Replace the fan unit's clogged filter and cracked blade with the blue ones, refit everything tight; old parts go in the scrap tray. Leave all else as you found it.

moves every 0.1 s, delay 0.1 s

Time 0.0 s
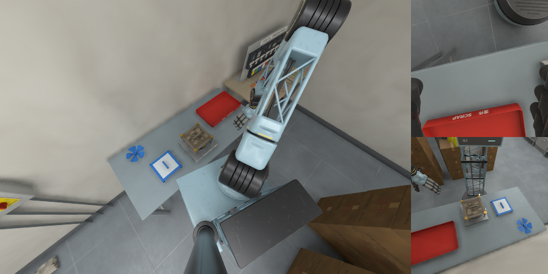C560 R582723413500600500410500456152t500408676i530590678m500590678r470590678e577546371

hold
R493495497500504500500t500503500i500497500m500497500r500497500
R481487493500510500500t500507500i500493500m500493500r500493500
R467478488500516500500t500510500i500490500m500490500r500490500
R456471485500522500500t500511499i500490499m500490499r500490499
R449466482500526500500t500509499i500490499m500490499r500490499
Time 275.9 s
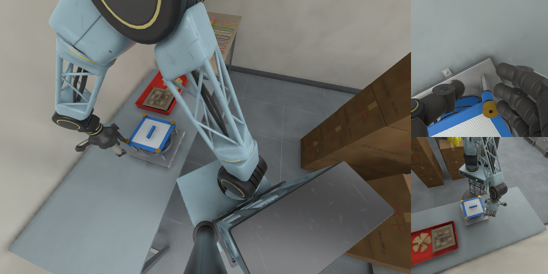C560 R393657325496600505432494573040t500467676i530530678m500531678r470542680e483513315

R539501539r500486498
R506505534m500493500r500496499
R471504524
R451504498i500497500m500499500r500502500
R458501471i500499500
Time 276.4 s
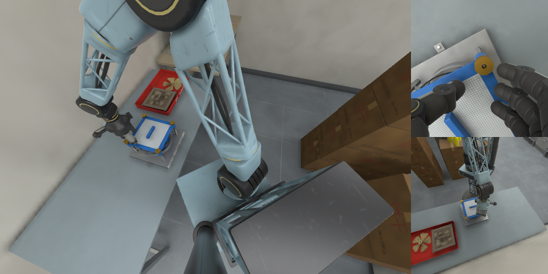C560 R399657340495600504432494573039t500468676i530531678m500530678r470529678e488512319

R480498452t500503499e487501487
R504499454
R528499484
R539498517r500499500
R546501538r500488499
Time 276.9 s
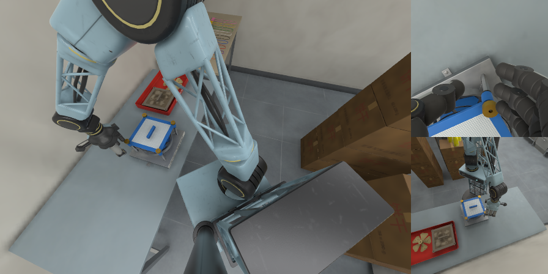C560 R393657325496600505432494573040t500467676i530530678m500530678r470541679e484513315

R538502539r500488499
R506504534m500493500r500497500
R471504524
R451504498m500499500
R458501471
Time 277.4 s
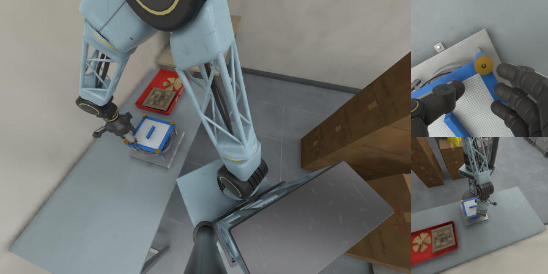C560 R399657340495600504432494573040t500467676i530531678m500530678r470529678e488512319

R481498452r500501500
R504500454t500505499
R527499484t500502500
R539498518
R546501538r500489498
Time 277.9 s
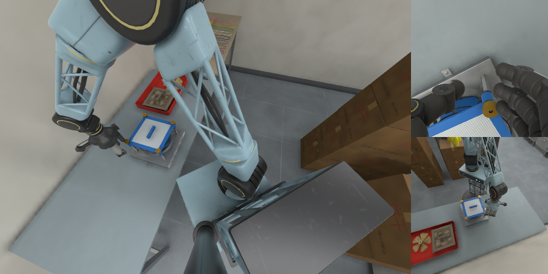C560 R393657325496600505432494573039t500467676i530530678m500530678r470541680e483513314

R538502539m500499500r500489498
R506504533m500493499r500497499
R472503524e478516523
R451503499m500499500
R457501472
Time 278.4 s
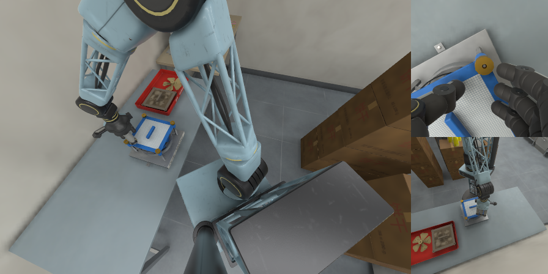C560 R399657340495600504432494573039t500468676i530531678m500530678r470529678e488512319

R480498452
R503500454t500505499
R527500485t500502499
R538499519
R545502538r500493500
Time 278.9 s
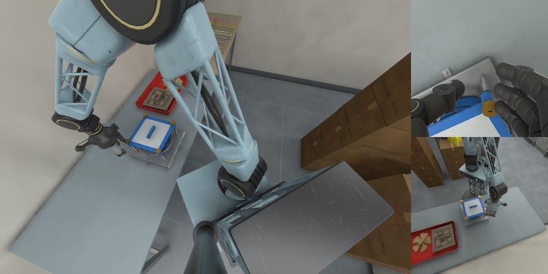C560 R393656325496600505432494573039t500467676i530530678m500530678r470537678e483513315

R538503539t500499500r500495500
R507503532r500499500
R472503522
R452503497
R460501477
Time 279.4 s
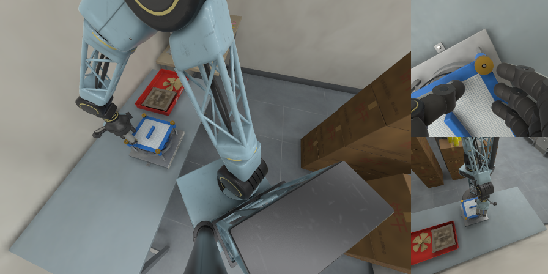C560 R399657340495600504432494573040t500467676i530531678m500530678r470530678e488512319

R490498478
R515500494t500505500
R521499502t500502500
R511498501
hold
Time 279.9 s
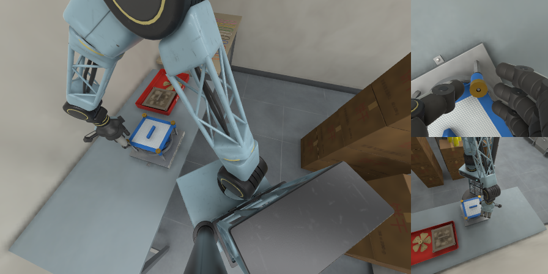C560 R395657334496600504432495574040t500467676i530530678m500530678r470530678e484513317

hold
hold
hold
R500503500t500502500i500498500m500497500r500498500
R501506499t500506500i500495500m500494500r500495500
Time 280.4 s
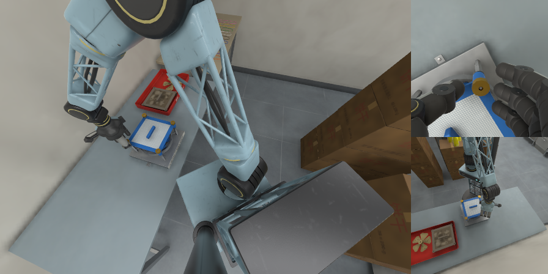C560 R396657334496600504432495574040t500467676i530530678m500530678r470530678e485513317

Rt500509500i500491500m500491500r500492500
R501502499500501500500t500511500i500489500m500489500r500489500
Ri500493500m500499500r500493500
Rt500503498i500501499m500497498r500500499
Rt500508495i500499498m500493496r500499498
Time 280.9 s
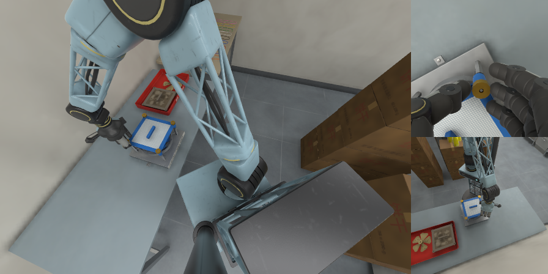C560 R396658334496600504433494574024t500477676i530520678m500525679r470520678e484513317

R501500500500502500500t500515492i500495497m500487495r500495497
R501500500500509500500t500516493i500493498m500487496
R500499500500519500500t500516494i500492498m500484496r500493498
R500499500500532500500m500483496r500495499e495500492
R499499500500542500500t500514495i500496499m500481495r500496499
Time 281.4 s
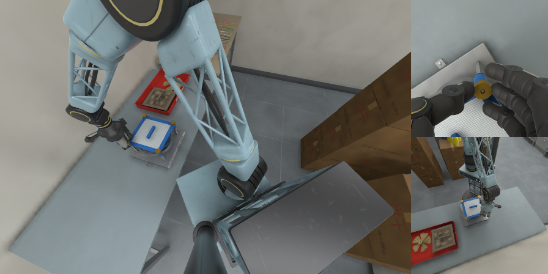C560 R396659334497600504443495582020t500482673i530515675m500526678r470515675e483513316

R500500501500547500500t500513495i500497500m500479494r500496500
R498500501500547500500t500514495
R498500501500548500500i500498500m500478493
R498501501500548499500r500498500
R499501501500540499500i500498500
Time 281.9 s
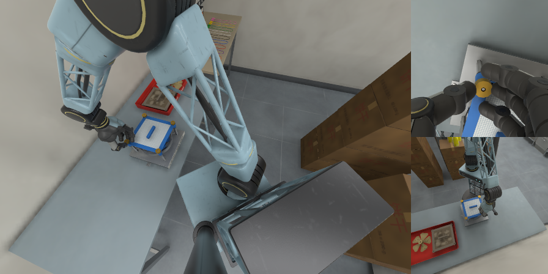C560 R395658333501600505517495598019t500484673i530510675m500526679r470510675e480513310

R500501502501527500500t500515494m500476492
R501501502501519500500
R499501502500517500500
R498501503500517500500
R499501503500518500500
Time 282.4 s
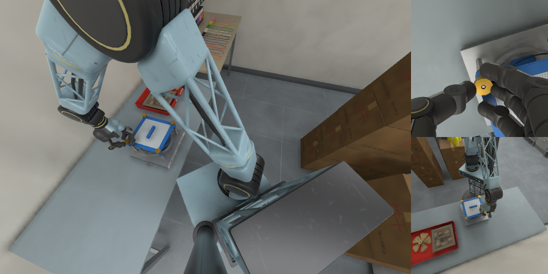C560 R395658333503600504562495579018t500484673i530508675m500525680r470509674e477514306

R499501503501527500500
R498502504500538500500
R499502505500537500500
R500502503500527500500i500499500m500476492r500499500
R501502502501520500500
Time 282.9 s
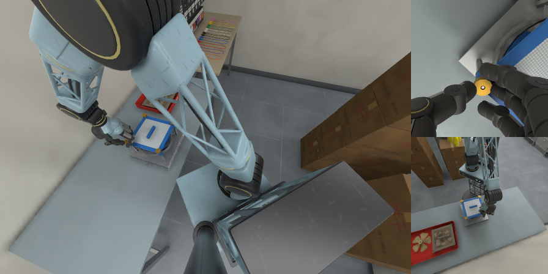C560 R395658334505600502592495539018t500484673i530508675m500525680r470509674e475514303

R501502503501517499500
R501502504500517499500e497502501
R501502504500517500500
R502502505500521500500
R502503505500526500500
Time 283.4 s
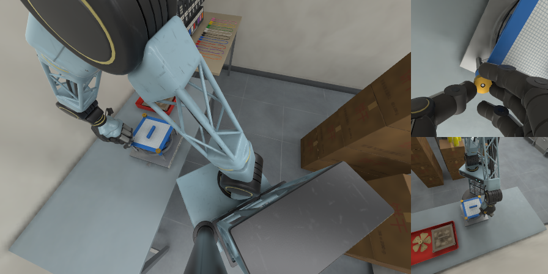C560 R394658333505600500600495508016t500484673i530507675m500524680r470508674e474515302

R502503506500529499500
R502503506500525499500e493502489
R503503506501516499500t500517493m500482494e493502488
R504503506501508499500e494502489
R505503506500505499500e495502491
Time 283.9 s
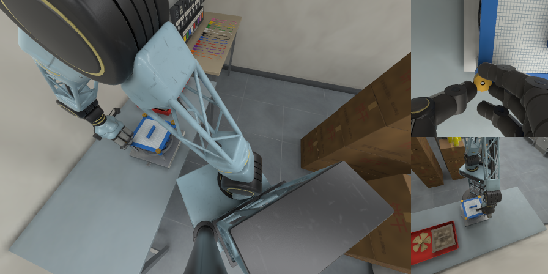C560 R394658334505600498595495469015t500485673i530506674m500523679r470508674e472515298

R505503506500504499500e495502490
R505503505500504499500e495502490
R506504505500504499500e494502491
R506504505500504499500t500514494i500501500m500482494e494502491
R505504505501504499500e494502491
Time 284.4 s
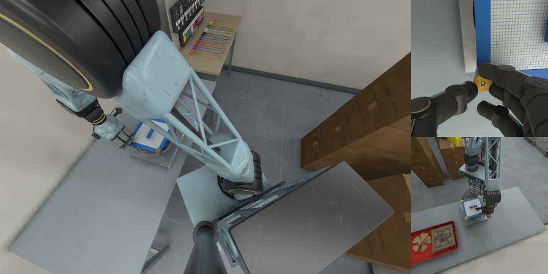C560 R394658334504600498592495462014t500486673i530506674m500523680r470508674e470516292

R505504504501504499500t500510496i500503501m500484495r500502501e494503490
R505505504500504499500t500506498i500505501m500486495r500504501e494504490
R505505504500504499500t500502500i500506502m500488496r500506502e493504491
R505505504500504499500t500498501i500507502m500490497r500507502e493504491
R505505503500503499500e493504490
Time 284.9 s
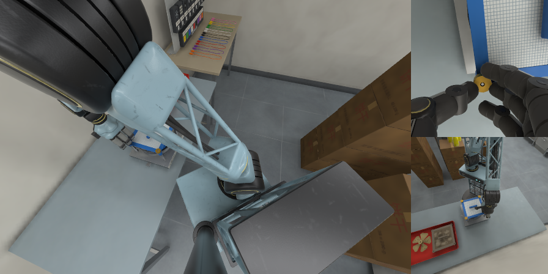C560 R394657334504600498589496454014t500486673i530511675m500524680r470511675e468517287

R504505503500503499500t500499501m500491497e493505490
R504505503500504499500m500492498e492505491
R504505503500504499500m500493498e492505491
R504505503500504499500e492505490
R503505503500504499500e492506490
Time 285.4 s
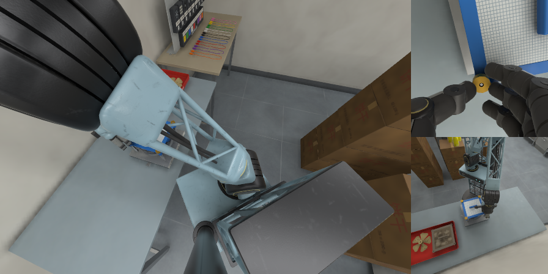C560 R394658334503600497585496448016t500483673i530516677m500523680r470516677e466518282

R503505503500504499500e492506490
R504505503500504498500e492506490
R504505502500503498500e492506490
R504505502500503499500e492506490
R504504502500504499500e493505490
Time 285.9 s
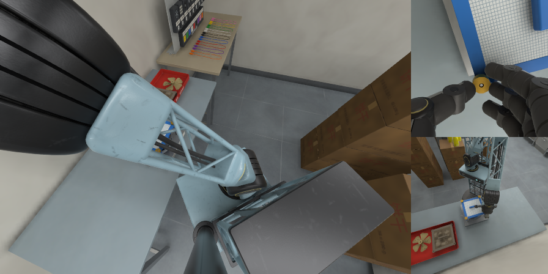C560 R394657334504600497581495442017t500482674i530516677m500523680r470516677e463520277

Re494504493
hold
hold
R504503502m500495498e497502498
R503501502t500501500m500498499e496503494
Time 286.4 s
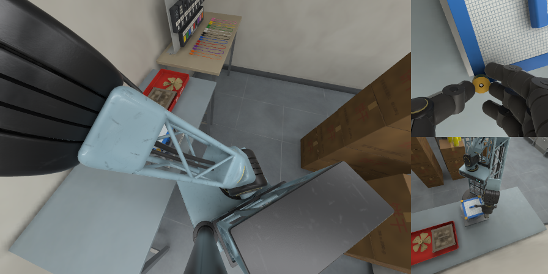C560 R394658334504600497579495439018t500482674i530516677m500523680r470516677e462521274

Rt500499500m500501500e495504492
R503502502i500501500r500501500e495505492
Rt500499500i500502500m500501500r500502500e495505493
Rt500499500i500502500m500501500r500502500e495504493
Rt500498500i500503500m500503500r500503500
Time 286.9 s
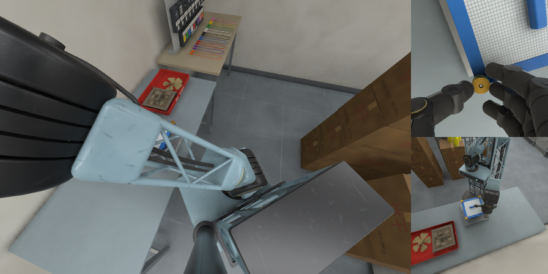C560 R394657335504600497579495439021t500480674i530516677m500524680r470517677e460523270

Rt500493500i500508500m500507499r500508500
Rt500486501i500512501m500508499r500511501
Rt500481501i500514501m500508499r500514501
Rt500484501i500514501m500508499r500514501
Ri500511500m500507499r500511500
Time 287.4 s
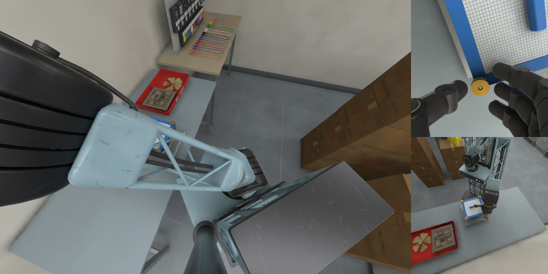C560 R395658335505600497579495439040t500468675i530528677m500532679r470528678e459523269

Rt500496500i500507500
Rr500503500
Re498502496
Re495505490
Re493508485
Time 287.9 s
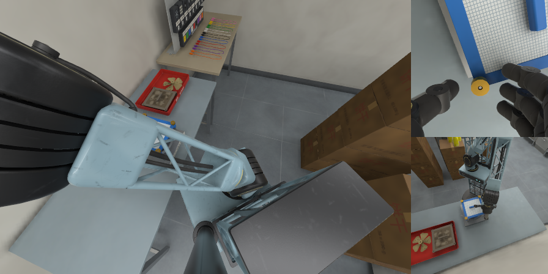C560 R395658335505600497579494439056t500459675i530538678m500539678r470538678e459524269

Re492509484
Re492510484
Re492511483
Re491512483
Re491512483
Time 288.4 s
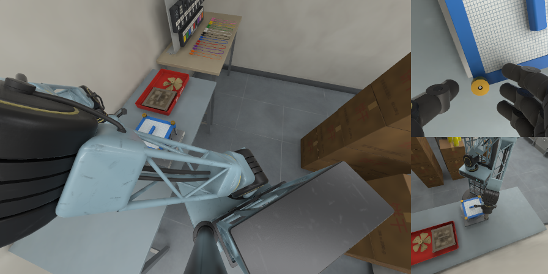C560 R395658335505600497579495439057t500459675i530538678m500539678r470538678e455528261

Re490512484
Re490513483
Re490514483
Re490515483
Re490516484
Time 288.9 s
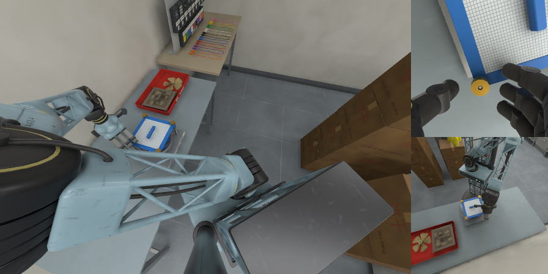C560 R395658335504600497579495439057t500459675i530538678m500539678r470538678e450535253

Re490517484
Re490518484
Re489518484
Re489519485
R501501500e489520485
